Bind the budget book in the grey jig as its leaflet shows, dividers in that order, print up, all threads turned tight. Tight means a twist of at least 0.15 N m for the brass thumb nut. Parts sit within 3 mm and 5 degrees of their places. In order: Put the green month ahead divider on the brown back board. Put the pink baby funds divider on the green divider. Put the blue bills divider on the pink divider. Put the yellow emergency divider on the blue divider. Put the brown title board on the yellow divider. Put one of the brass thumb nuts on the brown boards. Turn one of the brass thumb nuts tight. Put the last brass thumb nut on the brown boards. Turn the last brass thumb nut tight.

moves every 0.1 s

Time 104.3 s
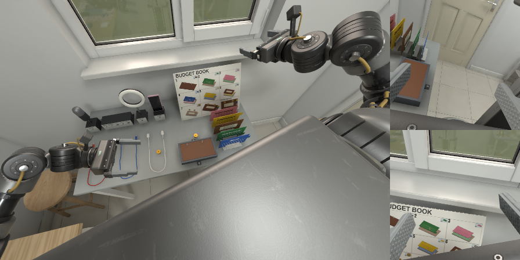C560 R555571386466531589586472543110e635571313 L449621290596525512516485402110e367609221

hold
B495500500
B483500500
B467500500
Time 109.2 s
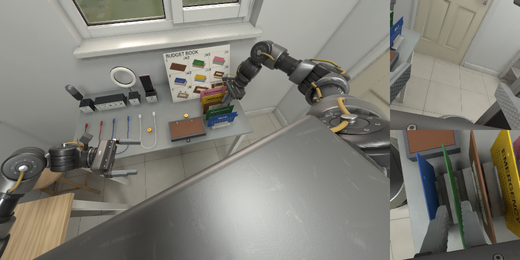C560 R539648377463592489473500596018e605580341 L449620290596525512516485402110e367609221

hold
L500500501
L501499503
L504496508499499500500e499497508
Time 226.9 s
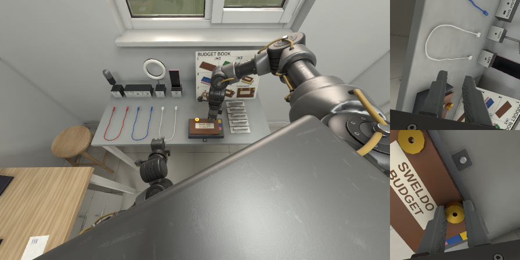C560 R524672365500600500533500594022e574567358 L460653322492558581491419557022e425642226

R500500500500565500500
R500500499500565500500e503508498
R500500499500565500500
R500500500500565500500
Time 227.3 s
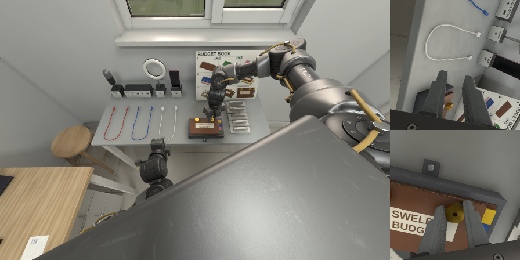C560 R524672365500600500592500538022e575570357 L460653322492558581491419557022e425642227

R500500500500565500500
R500500500500565500500
R500500500500566500500
R500500500500565500500e502508497
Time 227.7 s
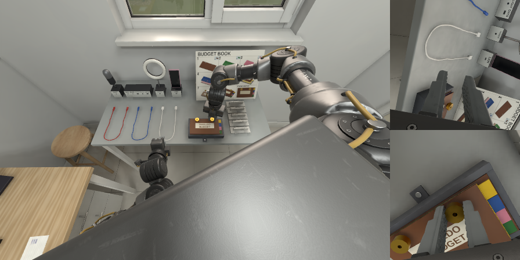C560 R524672365500600500590500456022e577575355 L460653322492558581491419557022e425642227

R500500500500565500500
R500500500500565500500
R500500500500565500500
R500500500500565500500e502508497
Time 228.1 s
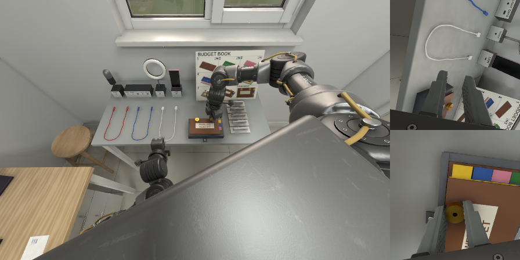C560 R524672365500600500526500403022e578578354 L460653322492558581491418557022e425642227

R500500500500564500500
R500501499500565500500e500500500
R500501499500565500500
R500501499500565500500e500499500
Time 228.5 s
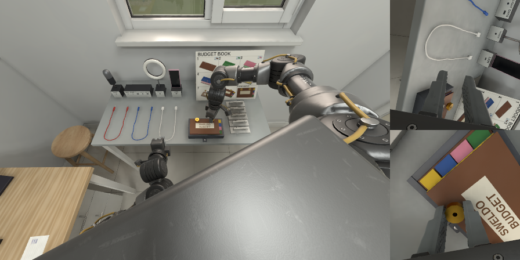C560 R524672365500600500455500411022e578579353 L460653322492558581491418557022e425642227

R500501500500561500500e499498501
R500501500500542500500
hold
hold
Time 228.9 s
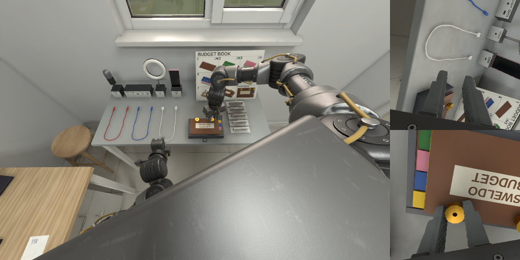C560 R524672365500600500409500460022e578579354 L460653322492558581491418557022e425642227

hold
R500500500500500500510
R500500500500500500509
hold
hold
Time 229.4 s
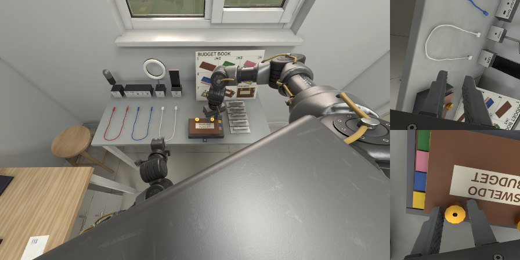C560 R524672365500600500408500460031e578579354 L460653322492558581491419557022e425642227

R500500500500496500500
R499500499500476500500
R499500500500454500500
R499500500500439500500e497490504
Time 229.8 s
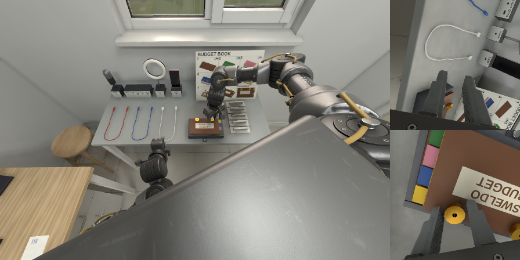C560 R524672365500600500417500444031e578578354 L460653322492558581491418557022e425642227

R500499500500435500500
R500499499500434500500
R500499500500434500500
R500500500500434500500e496489504
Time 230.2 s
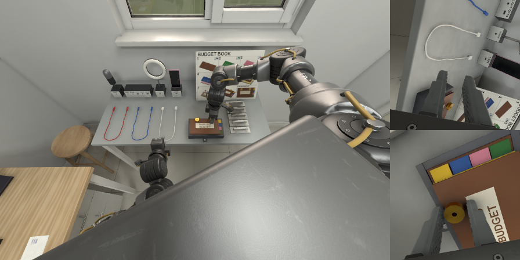C560 R524672365500600500486500401031e577575355 L460653322492558581491418557022e425642227

R500500500500434500500
R500500500500434500500
R500500500500435500500
R500499500500434500500e494488504
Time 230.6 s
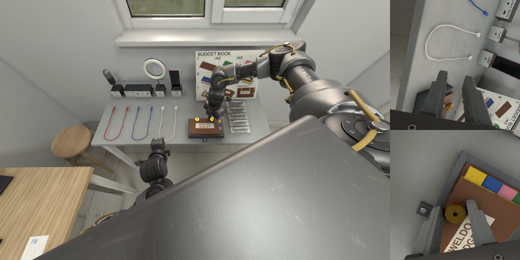C560 R524672365500600500573500432031e575571357 L460653322492558581491418557022e425642227

R500499500500434500500
R500499500500434500500
R500500499500435500500
R500500500500435500500
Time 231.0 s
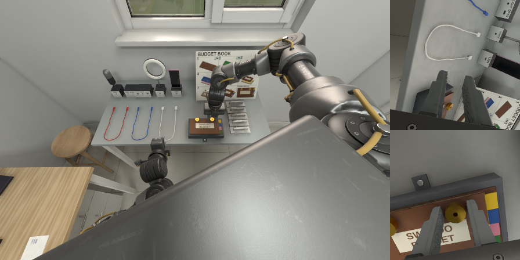C560 R524672365500600500599500511031e573567358 L460653322492558581491418557022e425642227

R500500500500434500500e494488503
R500499500500434500500
R500499499500434500500
R500500500500434500500e498495501
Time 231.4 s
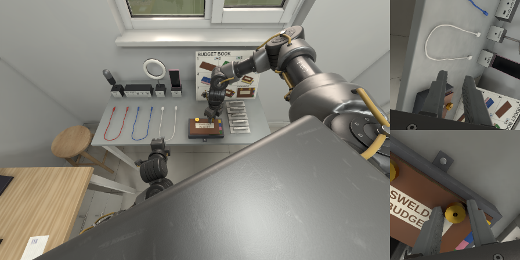C560 R524672365500600500557500582031e571563359 L460653322492558581491418557022e425642227

R500500500500434500500
R500500500500435500500e500500500
R500499500500438500500
R500500500500458500500
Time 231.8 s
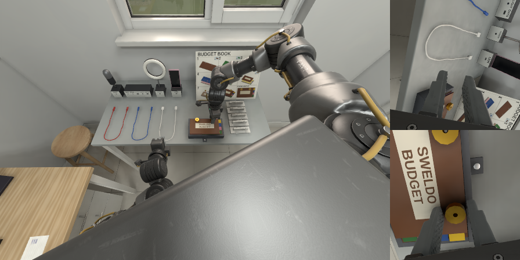C560 R524672365500600500486500599031e570562359 L460653322492558581491419557022e425642227

R500499501500480500500
R500500500
hold
hold
R500500500500500500493
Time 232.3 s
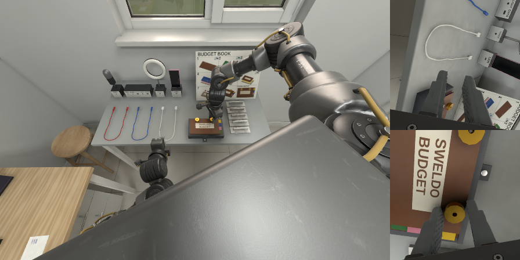C560 R524672365500600500460500591031e570561359 L460653322492558581491418557022e425642227

hold
hold
R500500499500501500493
hold
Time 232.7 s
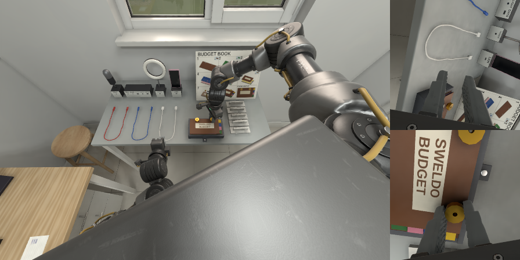C560 R524672365500600500460500592023e570561359 L460653322492558581491418557022e425642227

R500500499500500500493
R500500500500512500500
R500500500500533500500
R500500500500552500500
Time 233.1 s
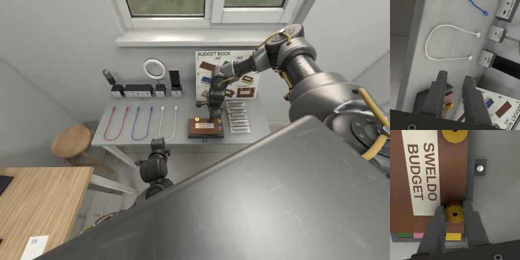C560 R524672365500600500484500599022e570562359 L460653322492558581491418557022e425642227

R500500500500559500500
R500500500500561500500
R500500500500562500500
R500500500500562500500
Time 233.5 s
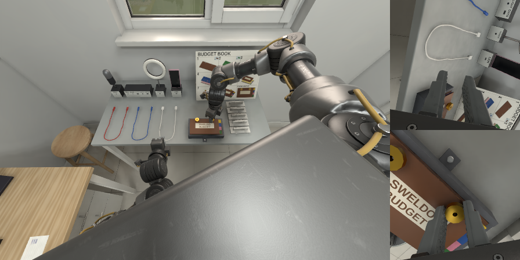C560 R524672365500600500560500580022e573567358 L460653322492558581491419557022e425642227

R500500500500561500500
R500500500500561500500
R500500500500562500500e502507498
R500500500500562500500
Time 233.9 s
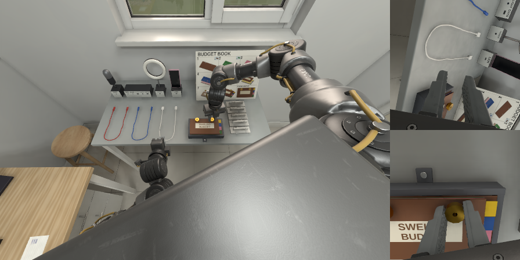C560 R524672365500600500599500513022e575571357 L460653322492558581491418557022e425642227

R500500500500562500500
R500500499500561500500
R500500500500561500500
R500500500500562500500
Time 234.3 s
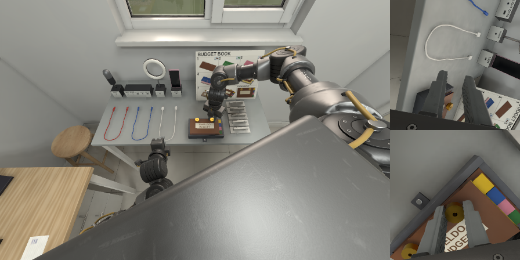C560 R524672365500600500585500447022e577574355 L460653322492558581491419557022e425642227

R500500500500562500500e501506498
R500500499500561500500
R500500499500561500500
R500500499500561500500
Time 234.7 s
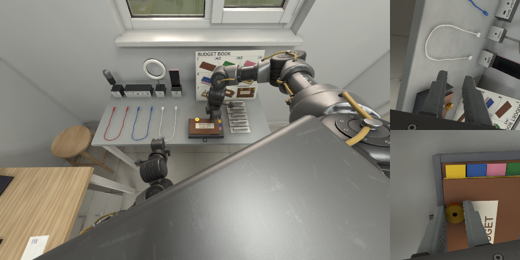C560 R524672365500600500511500401022e578577354 L460653322492558581491419557022e425642227

R500500500500562500500
R500500500500562500500
R499501500500562500500e499501500
R499501500500550500500
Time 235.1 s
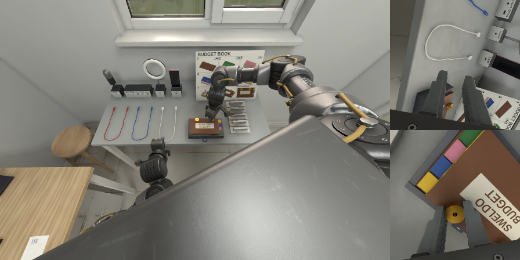C560 R524672365500600500438500422023e578580353 L460653322492558581491418557022e425642227

R500501500500530500504
R500500500500512500504
hold
hold
hold
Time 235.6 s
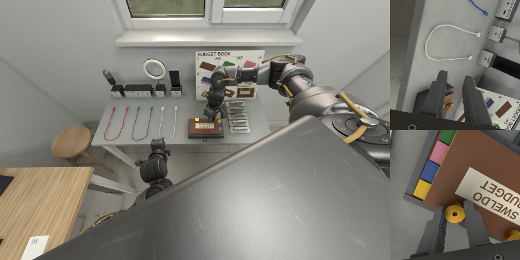C560 R524672365500600500425500433024e578580353 L460653322492558581491418557022e425642227

hold
R500500500500500500521
hold
hold
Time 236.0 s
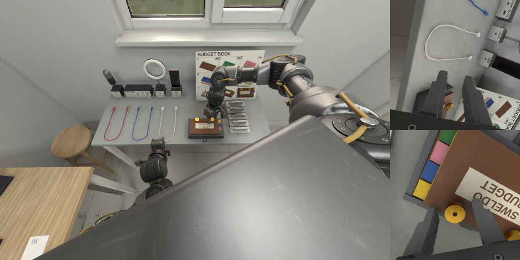C560 R524672365500600500425500433044e578580353 L460653322492558581491418557022e425642227

hold
R500492499e500491503
R500477499501499500500e502479506
R506462498503494499500e508463508
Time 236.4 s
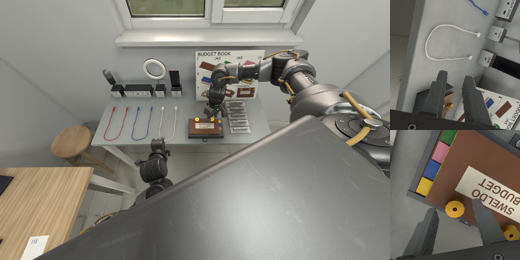C560 R524667365500600501426500433045e579576354 L460653322492558581491419557022e425642226

R515452496507488498500e516453506
R530453496510482497500e528452500
R545460498512479496500e542459491
R557468501513477495500e552465483
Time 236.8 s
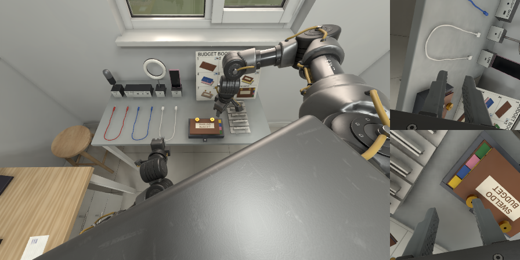C560 R534652364502599513441511420045e589559355 L460653322492558581491418557022e425642227

R562473504513478495500e559476473
R559479505511480496500e560486466
R554486506509484496500 Le500500500
R539493505506489496500
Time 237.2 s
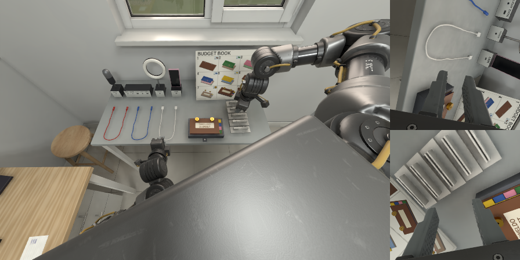C560 R558643367501596529466528410045e610552343 L460653322492558581491418557022e425642227

R521496504
hold
hold
hold
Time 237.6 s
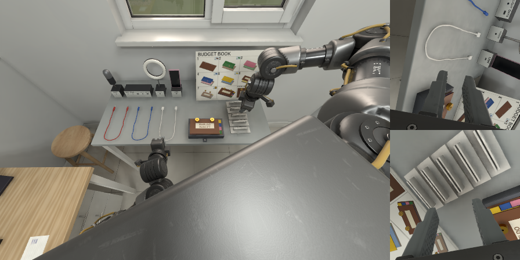C560 R561643367502595530469530410045e615552339 L460653322492558581491419557022e425642227

hold
hold
hold
hold
hold
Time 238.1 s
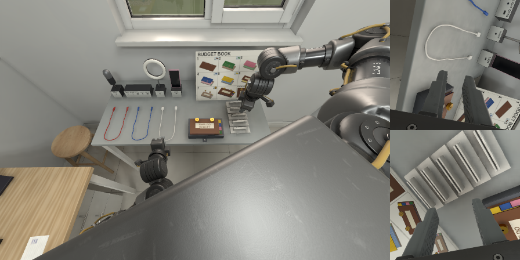C560 R561643367502595530469530410045e615552340 L460653322492558581491418557022e425642227

hold
hold
hold
hold
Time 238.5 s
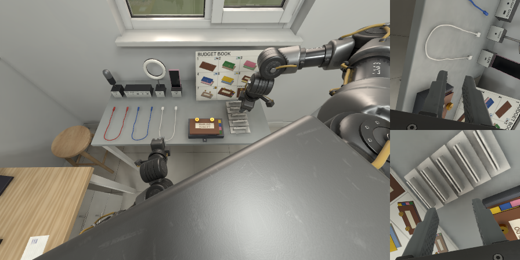C560 R561643367502595530469530410045e615552340 L460653322492558581491418557022e425642227

hold
hold
hold
hold
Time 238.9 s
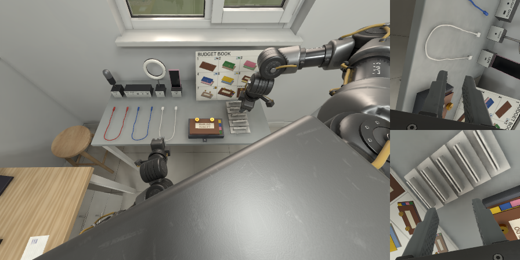C560 R561643367502595530469530410045e615552340 L460653322492558581491418557022e425642227

done
